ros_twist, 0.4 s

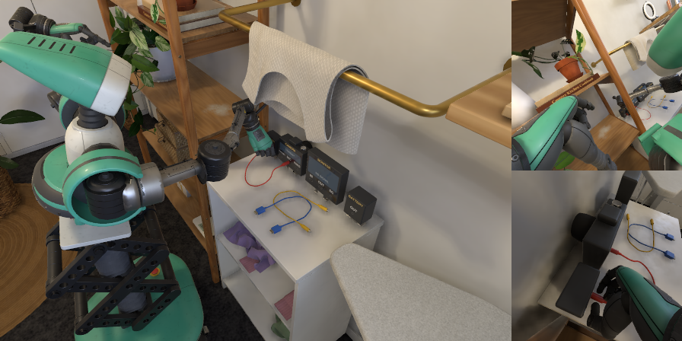R 635 79 37, 26 38 -89, 16 -92 -34, 8, tips 17 30 106, 18 64 108, 7 43 74, -10 40 66, -21 39 59. L 123 316 437, 45 -30 -84, -85 17 -51, 72, tips 15 12 123, 15 -105 124, 6 -43 77, -10 -40 70, -21 -39 61. Base. Camera 149 -909 868, 31 70 -65, 91 -42 -2

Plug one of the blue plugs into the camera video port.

right_twist: {linear: {x: -0.001, y: -0.002, z: 0.004}, angular: {x: 0.00, y: 0.00, z: 0.00}}
right_gripper: {position: 0.015}
right_thumb: {thumb_x: 0.000, thumb_y: -0.012, thumb_z: 0.000}
right_index: {index_x: -0.001, index_y: 0.009, index_z: -0.001}
right_middle: {middle_x: 0.000, middle_y: 0.000, middle_z: 0.000}
right_ring: {ring_x: 0.000, ring_y: 0.000, ring_z: 0.000}
right_little: {little_x: 0.000, little_y: 0.000, little_z: 0.000}
left_twist: {linear: {x: 0.000, y: 0.000, z: 0.000}, angular: {x: 0.00, y: 0.00, z: 0.00}}
left_gripper: {position: 0.058}
left_thumb: {thumb_x: 0.000, thumb_y: -0.023, thumb_z: 0.004}
left_index: {index_x: 0.000, index_y: 0.038, index_z: -0.001}
left_middle: {middle_x: 0.000, middle_y: 0.000, middle_z: 0.000}
left_ring: {ring_x: -0.001, ring_y: 0.000, ring_z: -0.010}
left_little: {little_x: 0.000, little_y: 0.001, little_z: -0.003}
cmd_vel: {linear: {x: 0.000, y: 0.000}, angular: {z: 0.000}}
